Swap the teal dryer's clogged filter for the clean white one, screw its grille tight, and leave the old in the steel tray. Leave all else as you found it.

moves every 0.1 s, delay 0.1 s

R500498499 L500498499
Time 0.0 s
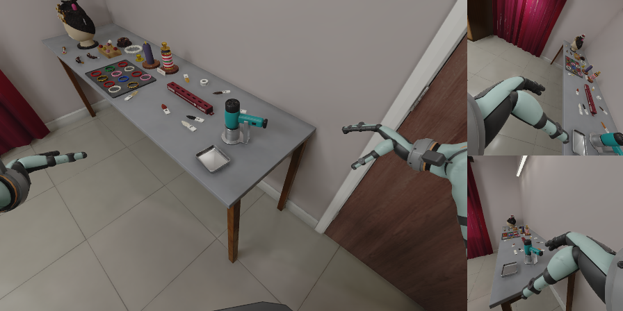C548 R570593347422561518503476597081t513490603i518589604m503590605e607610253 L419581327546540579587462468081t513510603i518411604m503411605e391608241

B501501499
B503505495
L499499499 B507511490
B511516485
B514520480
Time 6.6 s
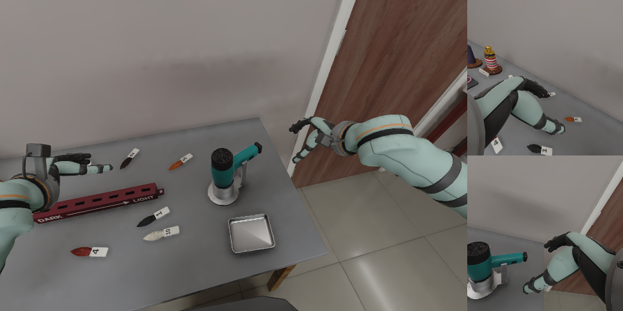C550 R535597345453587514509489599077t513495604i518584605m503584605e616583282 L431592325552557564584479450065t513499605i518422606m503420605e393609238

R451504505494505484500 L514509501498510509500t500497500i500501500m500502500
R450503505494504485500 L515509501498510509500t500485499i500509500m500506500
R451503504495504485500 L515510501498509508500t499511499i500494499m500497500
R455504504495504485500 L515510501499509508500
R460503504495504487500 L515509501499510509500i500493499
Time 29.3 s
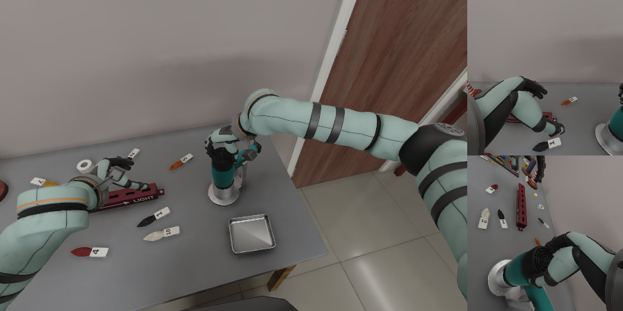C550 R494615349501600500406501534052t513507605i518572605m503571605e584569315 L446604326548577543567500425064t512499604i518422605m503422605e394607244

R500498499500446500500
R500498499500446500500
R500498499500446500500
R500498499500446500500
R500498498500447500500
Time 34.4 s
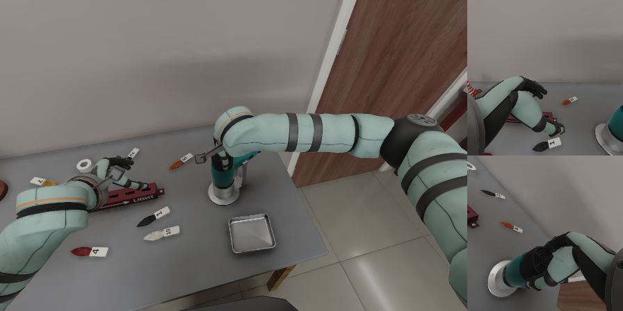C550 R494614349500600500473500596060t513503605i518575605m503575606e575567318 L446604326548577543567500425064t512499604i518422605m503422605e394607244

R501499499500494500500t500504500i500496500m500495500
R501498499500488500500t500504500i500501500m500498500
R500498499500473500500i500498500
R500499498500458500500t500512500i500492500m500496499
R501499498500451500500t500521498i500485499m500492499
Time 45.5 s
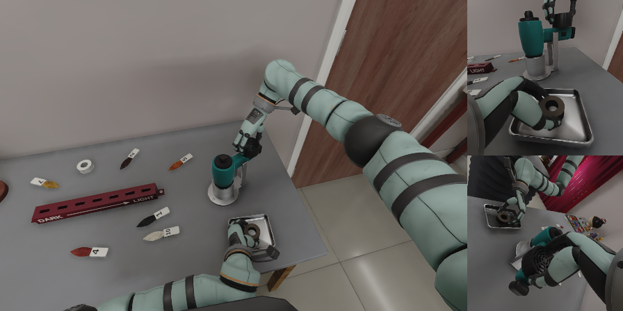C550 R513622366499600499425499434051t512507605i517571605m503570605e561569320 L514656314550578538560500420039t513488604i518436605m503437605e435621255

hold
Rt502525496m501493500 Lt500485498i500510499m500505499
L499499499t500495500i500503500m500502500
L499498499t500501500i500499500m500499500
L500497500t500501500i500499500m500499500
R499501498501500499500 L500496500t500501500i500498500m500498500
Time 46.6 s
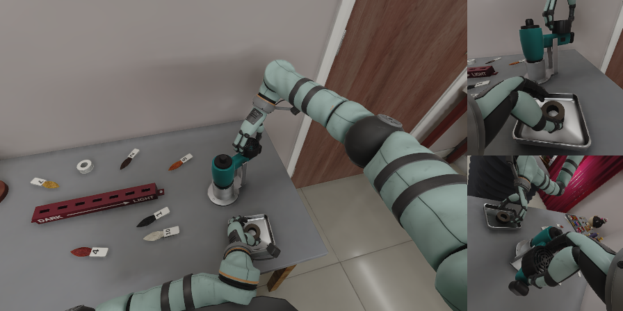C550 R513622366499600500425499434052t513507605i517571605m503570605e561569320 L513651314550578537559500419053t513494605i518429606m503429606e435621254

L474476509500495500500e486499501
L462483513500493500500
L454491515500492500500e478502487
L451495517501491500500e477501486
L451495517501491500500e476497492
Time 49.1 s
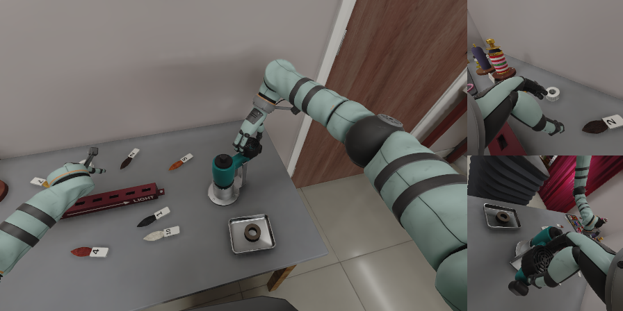C550 R513621366500600500425500434051t514507604i517571605m503570605e562569320 L389642358511578562599500483061t512498605i518425606m503424606e391600255

L468509511500494500500
L477506508500496501500e504492515
L488502504500497501500
hold
hold
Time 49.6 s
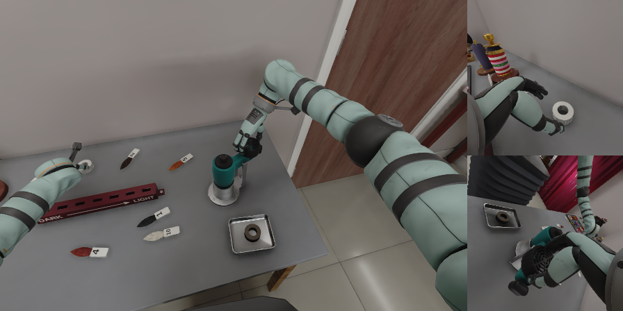C550 R513622366500600500425500434051t514507604i517571605m503570605e562569319 L372647364504578563600500493061t512498605i518425606m503424606e393597262

Rt501525496
hold
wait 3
L502499500
hold
hold
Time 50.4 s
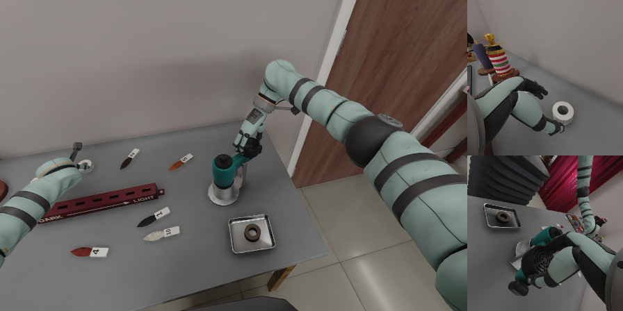C550 R513622366500600500425500434052t514507604i517571605m503570605e562569319 L373647364504578563600500494061t512498605i518425606m503424606e394597262

hold
L500507507
L500516514
L501517513
L501512510
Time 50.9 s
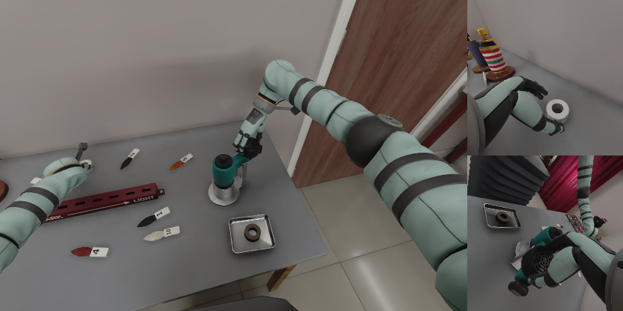C550 R513622366500600500425500434052t514507604i517571605m503570605e562569320 L373652368504578563600500494061t512498605i518425606m503424606e397597267

L500508507
L500506505
L501503502
hold
L501498499
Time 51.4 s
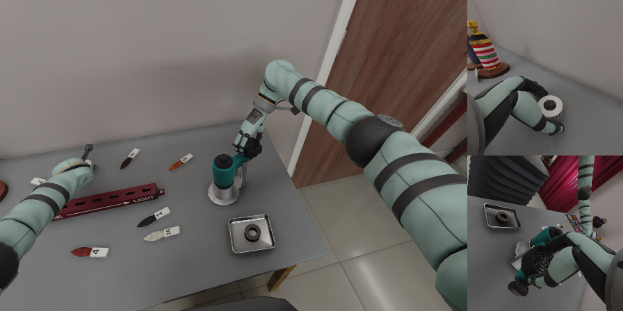C550 R513622366500600500425499434052t514507604i517571605m503570605e562569319 L373656372504578563600500494061t512498605i518425606m503424606e403596274

hold
Lt500498500i500501500m500503500
Lt500496500i500503500m500505500
Lt500496500
Lt500496500i500503500m500505500
Lt500496500i500503500m500505500
Lt500496500i500503500m500505500
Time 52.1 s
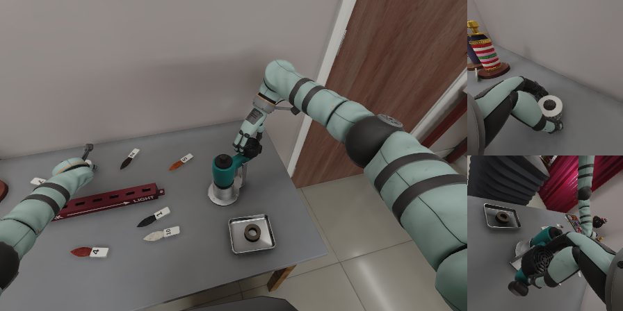C550 R513622366500600500425499434052t514507604i517571605m503570605e562569319 L373656372504578563600500494051t513493605i518428606m504430606e404596274

Rt500525496i500484498 Lt500496500i500504500m500506500
Lt500496500i500504500m500506500
Lt500496500i500504500m500506500
Lt500501500i500505500m500501500
Li500506500
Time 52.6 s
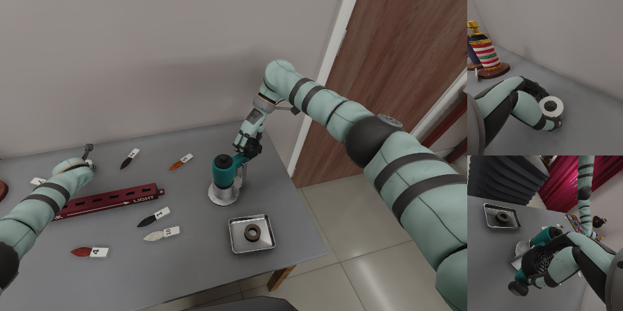C550 R513622366500600500425499434051t513507604i518571605m503570605e562569319 L373656372504578563600500494043t513490605i518434606m504436606e404596274

Li500506500m500500499
Lt500496499i500502499m500503499
Lt501488499i500504499m500505499
Lt501482498i499508498m500506499
Lt501482498i499510498
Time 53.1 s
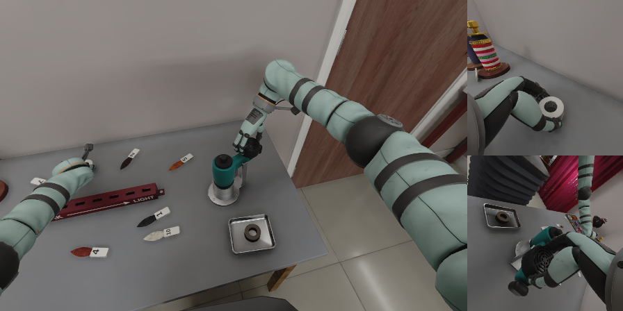C550 R513622366500600500425499434051t513507604i518571605m503570605e562569319 L373656372504578563600500494041t513490604i518436605m503437605e404596274

L501497499t501482497i499511498m500507498
L501490499
L501481499
L501470498i500512498
L506462498e483494490
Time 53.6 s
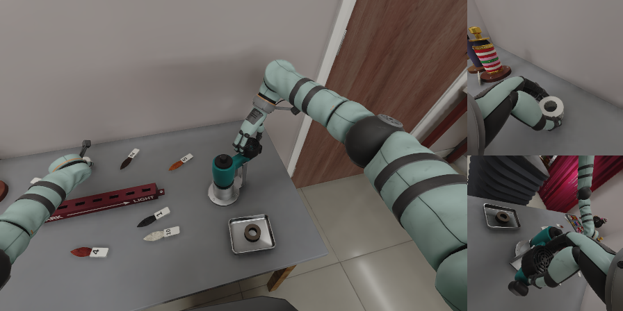C550 R513622366499600500425499434051t513507604i518571605m503570605e562569319 L373651371504578563600500494039t513489604i517437605m503437605e401595272

L518461496500503500500
L532464494500505500500
L541471492500506500500
L547478491500507500500
L549481491500507500500e504507496
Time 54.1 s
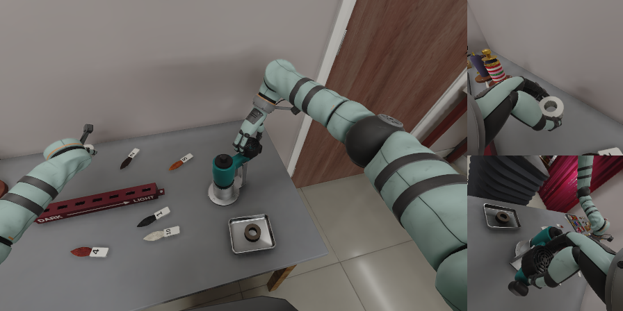C550 R513621366500600500425499434051t513507604i518571605m503570605e562569319 L388633368508578562599501486039t513489604i518437605m503438605e395596265

L550481491500507499500e506506499
L549482491500507499500e509507501
L549482491500507500500e512508503
Rt502525496 L549481491500507500500e514508505
L549481491500507500500e516508507
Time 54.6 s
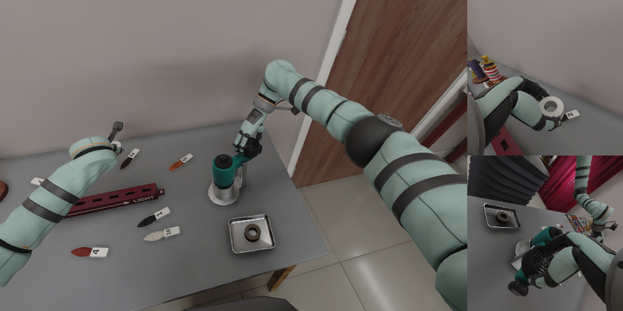C550 R513622366500600500425499434051t513507604i518571605m503570605e562569320 L417622363517578560596500472039t513489604i518437605m503438605e400601264

L549482491500507500500t500482497e518507509
L548481491500507499500e520507510
L548481491500507499500e522506511
L548482491500507500500e524505512
L548482491500507500500e526504512
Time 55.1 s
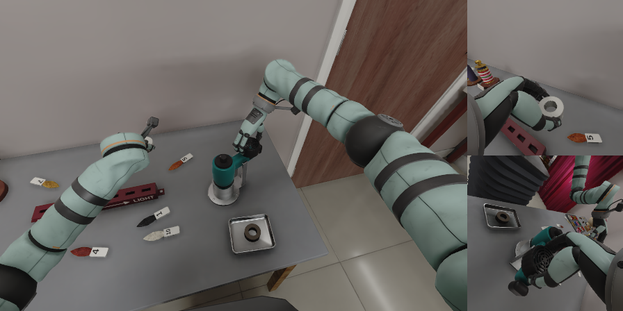C550 R513621366499600500425499434051t513507604i518571605m503570605e562569319 L441613359524578558592500461039t513489604i518437605m503437605e408605268

L548482491500507500500e528504512
L549485490500507500500e529503511
L549488490500507500500e530502510
L550490490500507500500e530500509
L550494490500507500500e529499508
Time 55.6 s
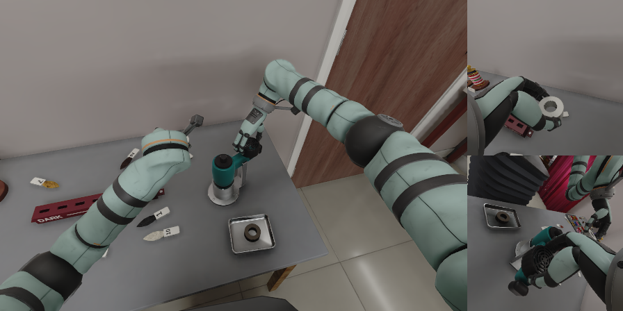C550 R513621366499600500425499434051t513507604i518571605m503570605e561569319 L471605353532578554586501448039t512489604i518437605m503437605e428607275

L547497491500506499500e527499507
L543499491500506499500e524498506
L534501493500505500500e517498504
L524505495500504500500
L513509497
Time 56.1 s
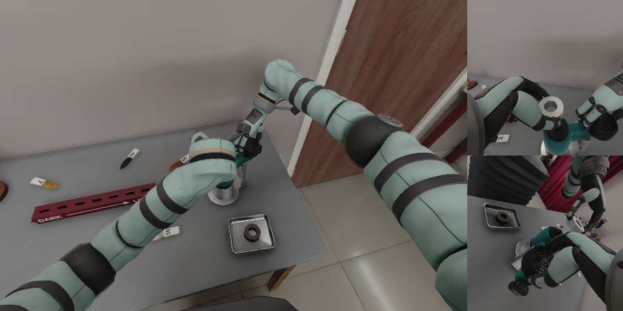C550 R513621366499600500425499434051t513507604i518571605m503570606e561569319 L493606349537578551580501440039t512489604i518437605m503437605e439606277

L504511498
L500507499
hold
hold
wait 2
L499499499
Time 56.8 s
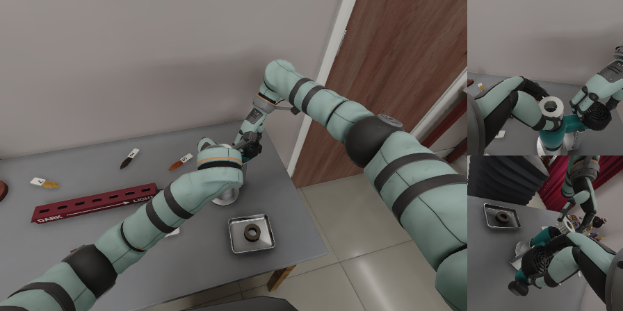C550 R513621366499600500425499434051t513507604i518571605m503570606e561569319 L494609349538578550580500440039t512489604i518437605m503437605e439607276

L498499499
hold
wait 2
L499500500t501480497m501508498
L498502500i499513498
L499505500
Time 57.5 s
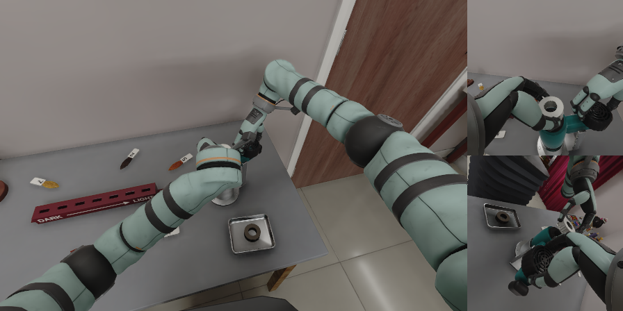C550 R513621366499600500425499434051t513507604i518571605m503570606e561569319 L493610349538578550580500440039t512489604i518437605m503438605e438607276

Rt503525496m500492499 L500506499i499513497
L500506499
L500506499
L499506499
L499506499e494498502
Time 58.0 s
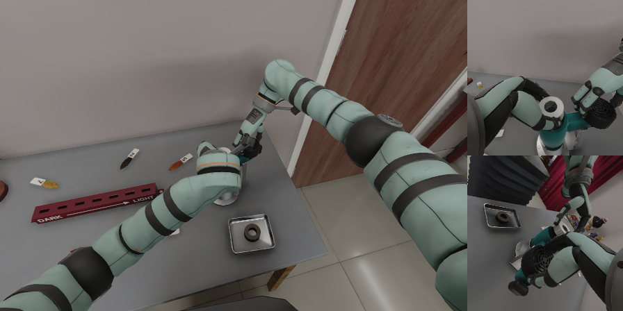C550 R513621366499600500425499434051t514507604i518571605m503570605e561569320 L493614349538578550580500440039t512490605i517438605m504438605e438608275

L500506499
L500506499
hold
hold
hold
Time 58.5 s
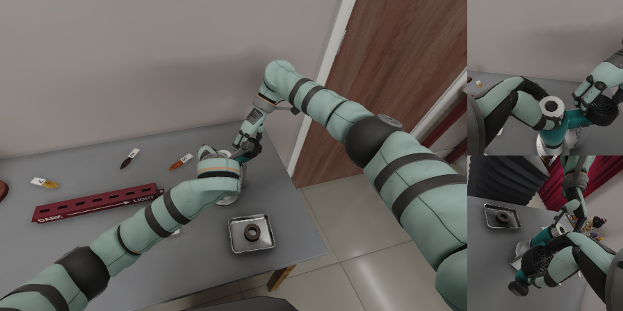C550 R513621366499600500425499434051t514507604i518571605m503570605e561569320 L493616349538577551580501440039t514490605i518438605m504438605e436608276

L500502501t499484498i500509499m500505499
L500501501t500495500i500503500m500502500
L500500500t500501500i500499500m500499500
Rt501526496m501493499 L500499500t500501500i499499500m500499500
L500498500t500501500i499498500m500498500
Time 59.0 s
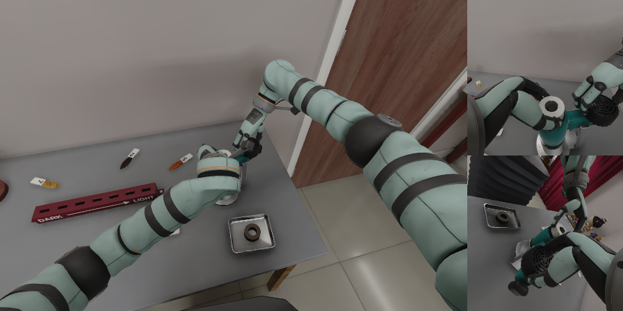C550 R513621366499600500425499434051t514507604i518571605m503570605e561569320 L493616350538578550580500440041t514491605i518437606m504438605e436607276

R500500499 L499497499t500502500i500498500m500497500
R500496498 L498496497t499505500i500493500m500492500
R501492498 L497493496t499510500i500488500m500487501
R500486499 L496490494t499507500
R499479498 L494489491t499502500m499493500
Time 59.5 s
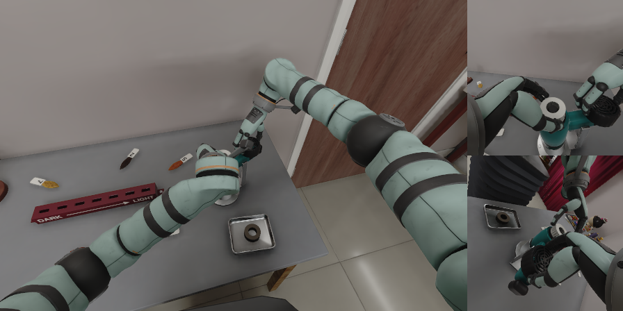C550 R513620365500600500425500434051t514507604i518571605m504570605e562568319 L492614349538578550580500440054t514497605i518429606m504430605e436608275

R499471497 L490487488
R497466495500499500500 L486484484
R488472488500494500500 L482482480e492507490
R481483482500490500500 L480482478
R485492487499492500500 L485488485
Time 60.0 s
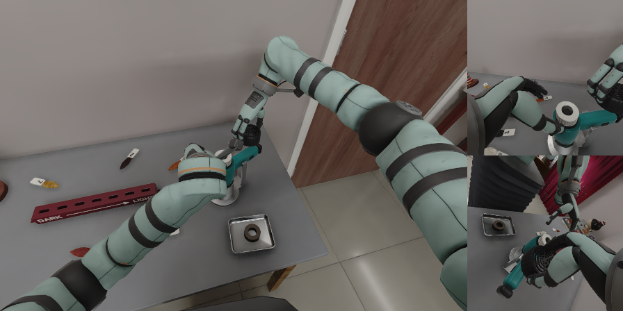C550 R511607363500600500427500431051t514507604i518571605m504570605e565562320 L486607341538578550580500440063t513499605i518423606m503423605e434611270

hold
R500499498
R501499499
Rt500525496
hold
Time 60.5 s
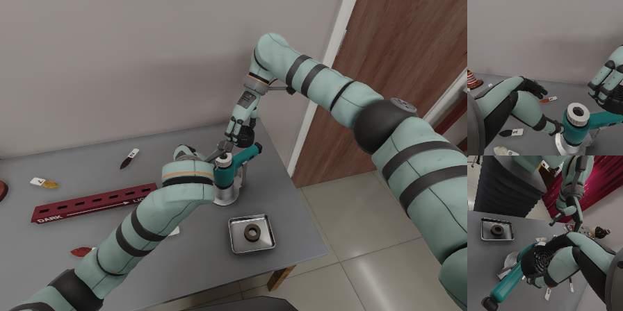C550 R507605360500600499432500426051t514507604i518571605m504570605e562561321 L483604338538578550580500440063t513499605i518423606m503423605e434613268

R498498498 L500498498
R498498498
hold
R500499498
hold
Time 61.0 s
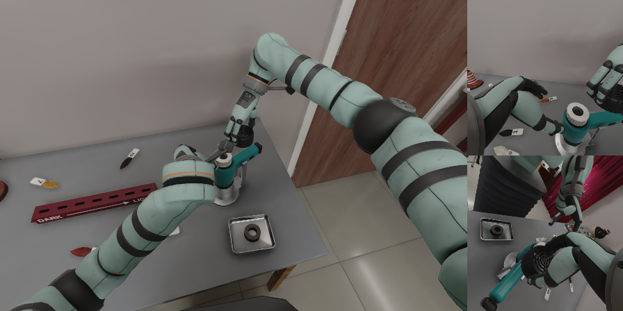C550 R507605360500600499432500426051t513507604i518571605m504570605e562561321 L483604338538578550580500440063t513499605i518423606m503423605e434613268

hold
R492498492500494500500 L482499493500503500500
R484498486500488500500 L464499487500506500500e457501486
R478498482501485500500 L456499485501507499500e448497483
R475498480501484500500 L455498485501506499500e448494480
